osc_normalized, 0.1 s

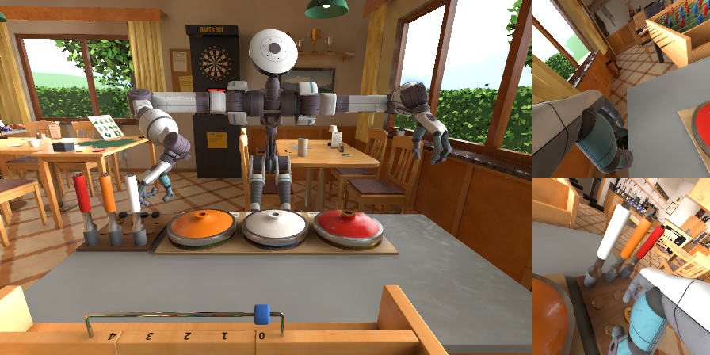R 617 -475 106, 2 2 -100, 62 -78 0, 32, tips 24 22 136, 24 95 139, 9 54 92. L 623 571 302, -1 0 -100, -94 -34 0, 50, tips 22 -23 153, 30 -93 154, 6 -93 154. Base. Camera 1563 -43 505, -96 1 -29, 1 100 1

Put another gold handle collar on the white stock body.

[-0.011, -0.121, -0.036, -0.004, 0.007, -0.021, 0.45, 0.000, 0.000, 0.000, 0.000, 0.000, 0.000, 0.000, 0.000, 0.000, 0.000, 0.000, 0.000, 0.000, 0.000, 0.000, 0.16, 0.000, 0.000, 0.000, 0.000, 0.000, 0.000, 0.000, 0.000, 0.000, 0.000, 0.000, 0.000]
